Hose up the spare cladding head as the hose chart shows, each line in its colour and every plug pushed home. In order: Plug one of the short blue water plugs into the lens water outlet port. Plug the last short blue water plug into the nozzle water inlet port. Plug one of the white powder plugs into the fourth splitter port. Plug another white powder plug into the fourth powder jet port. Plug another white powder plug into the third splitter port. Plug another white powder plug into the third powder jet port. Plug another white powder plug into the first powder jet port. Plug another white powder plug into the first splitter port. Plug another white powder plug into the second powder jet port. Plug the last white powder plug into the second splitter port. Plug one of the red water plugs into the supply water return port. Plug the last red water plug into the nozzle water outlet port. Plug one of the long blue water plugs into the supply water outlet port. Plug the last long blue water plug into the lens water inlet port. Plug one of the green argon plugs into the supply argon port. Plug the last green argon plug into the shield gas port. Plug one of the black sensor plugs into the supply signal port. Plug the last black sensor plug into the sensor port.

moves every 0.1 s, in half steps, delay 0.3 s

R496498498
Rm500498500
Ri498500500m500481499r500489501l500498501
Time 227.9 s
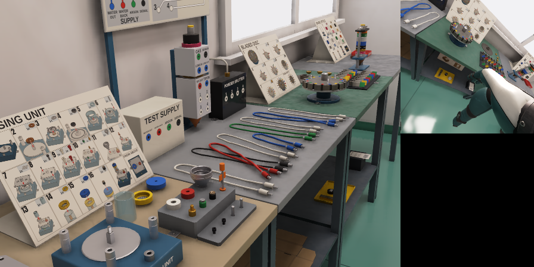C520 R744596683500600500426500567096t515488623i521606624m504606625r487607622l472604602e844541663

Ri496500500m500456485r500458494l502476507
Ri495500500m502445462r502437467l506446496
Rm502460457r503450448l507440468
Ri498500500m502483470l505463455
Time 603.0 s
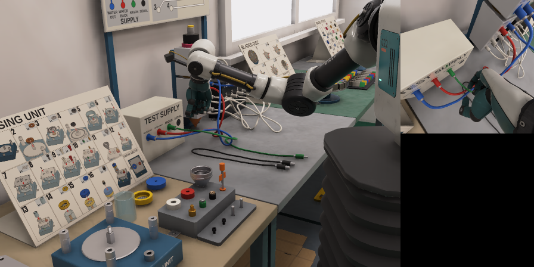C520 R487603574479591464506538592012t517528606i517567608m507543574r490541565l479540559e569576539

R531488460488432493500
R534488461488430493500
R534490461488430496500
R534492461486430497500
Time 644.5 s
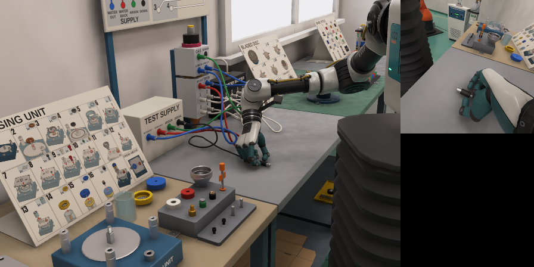C520 R542636551534591477443500418013t517527607i517567608m507544574r490540566l478539559e614572572

hold
R502498499t500505500i500495500
R500494500
R501494497i501495500
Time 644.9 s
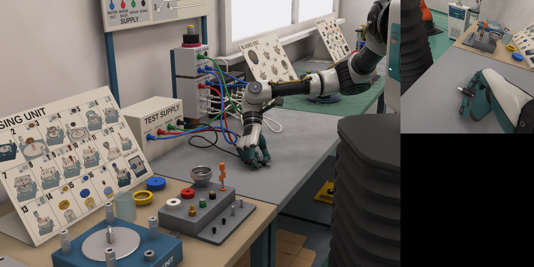C520 R543637550533591477443500418013t517527606i517566608m507544574r490540566l478539559e614573572

Rt500502500i501495500
Ri501495500
Ri499500500
Rt501506497i501493496m500500499r500500499l501500499
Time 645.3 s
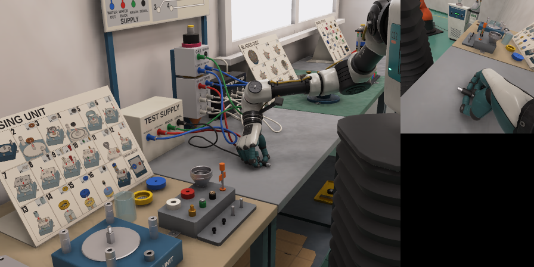C520 R543636551533591477443500418006t518532606i518562608m507544574r490540566l478539559e614573572

R500498500t502515491i503485490m500500497r500500497l501500497
Rt503522486i505478484
Rt503522487i505479486m500500497r500500497l501500497
Rm500500497r500500497l501501498
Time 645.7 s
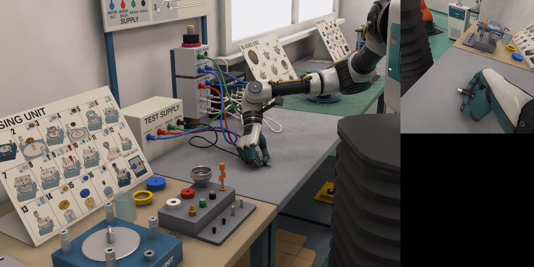C520 R543636550534591477443500418004t518533606i518559608m507544574r490540566l478539559e614573572

Rt503522487m500500497l501501498
R499492498m500500497r500500497l500500498
R501470502i505478484m500500497l500500498
R501444504m500500497r500501497l500500498
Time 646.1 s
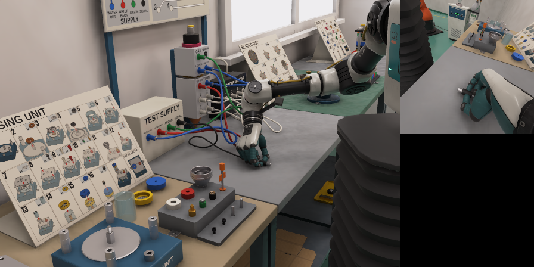C520 R543636551533591477443500418001t518534606i518558608m507544569r490540562l479539555e614573572

R489420505504504499500
R472406502511512498500t503522486m500501498r500501498l500501498
R453406505517522496500
R440414511519530497500
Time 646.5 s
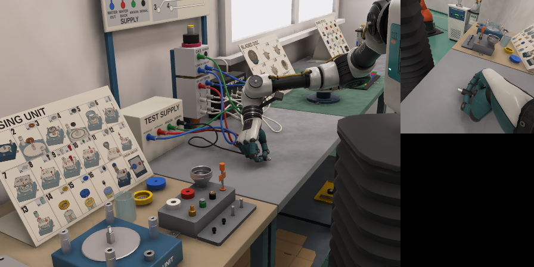C520 R543630551533591477443500418001t518535606i518558608m507544566r490540559l479540553e615567576

R436424516519538497500m500501499r500501499l500501499
R437430521519544497500
R442434525518548498500
R447436526516552499500r499502499
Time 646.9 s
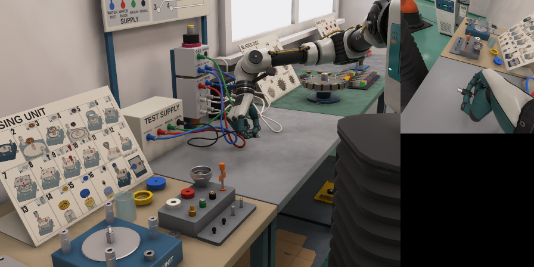C520 R533611553532593483431510428002t518535606i518558608m507545564r490541557l478541551e611552583

R454440528513554498500
R458442531511558498500
R466446532508560497500
R472448533505562497500
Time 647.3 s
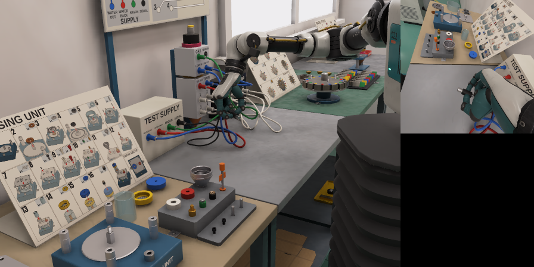C520 R520597559529594484411520459002t518535606i518558608m507546563r490542556l478542550e607550583

R477452534503562498500
R482456538501564497500
R489460541501566497500
R493464541501566497500
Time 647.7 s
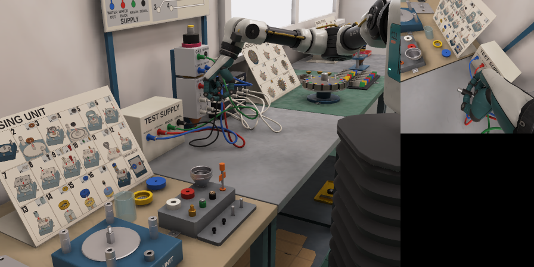C520 R512585567522595478403523503002t518535606i518558608m507546563r490543556l478542550e604550583

R498466540499566498500
R503470541496566498500
R508474545496568498500
R510476547496568498500
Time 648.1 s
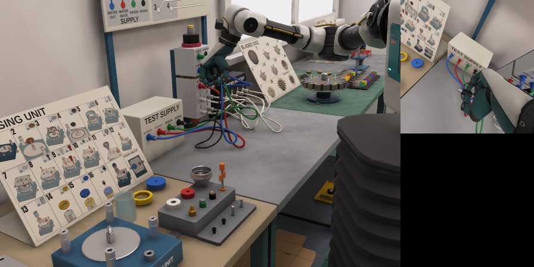C520 R509577576511595470416525549002t518535606i518558608m507546563r490543556l478542550e602549583

R513482549496568498500
R517488551494568499500
R522492555496566501500
R525494558498566501500
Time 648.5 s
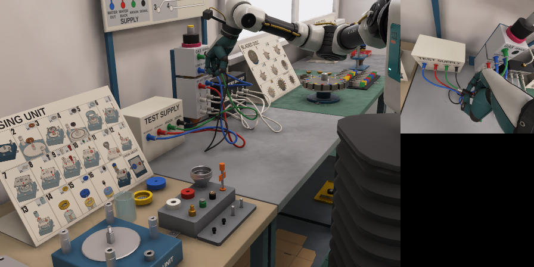C520 R509572586495593465451528582002t518535606i518558608m507546563r490543556l478542550e601549583

R526496564499566503500
R525494570501564504500
R529490579507562507500
R529488582511556509500
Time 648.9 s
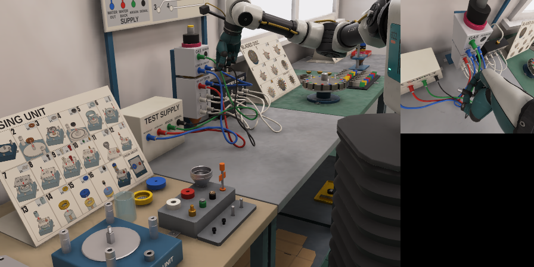C520 R513570598477592469497531595002t518535606i518558608m507546563r490543556l478542550e602547584

R527480588521546510500
R524474590526536509500
R510480568519522507500
R491490537509508503500
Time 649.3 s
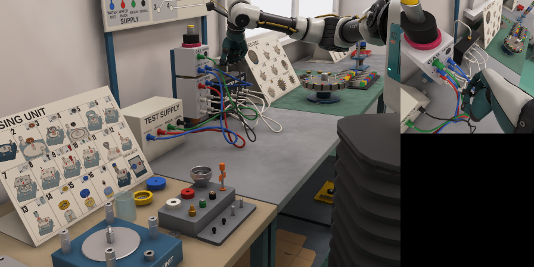C520 R518569616461591486538529588002t518535606i518558608m507546563r490543556l478542550e604542585

R479498509
R479500495501498497500
R489498491
R497498492
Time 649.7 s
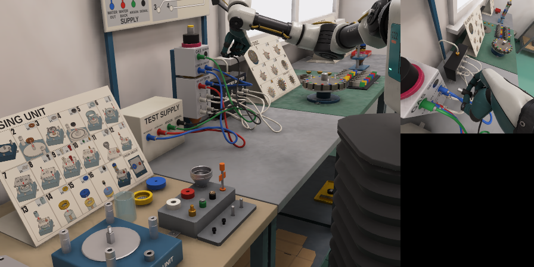C520 R519566633456589505553521582002t518535606i518558608m507546563r490543556l478542550e598549582

R502496496
hold
hold
hold
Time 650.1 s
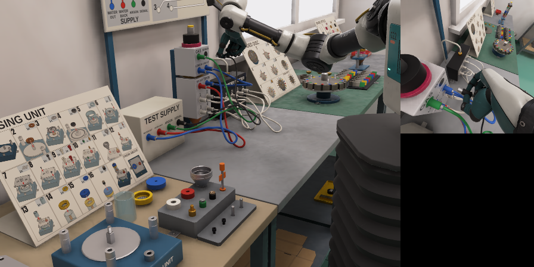C520 R516566632457590505552520583002t518535606i518558608m507546563r490543556l478542550e591555578

hold
R502494496
hold
R502496496
hold
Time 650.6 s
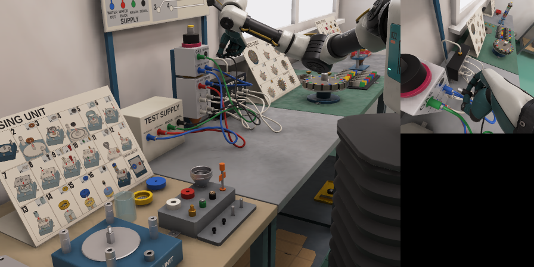C520 R516566632457590505552520583002t518535606i518558608m507546563r490543556l478542550e591555578

hold
R500496500
R486494512498500497500
R471492522496500493500
R463496517496500493500
R467498515
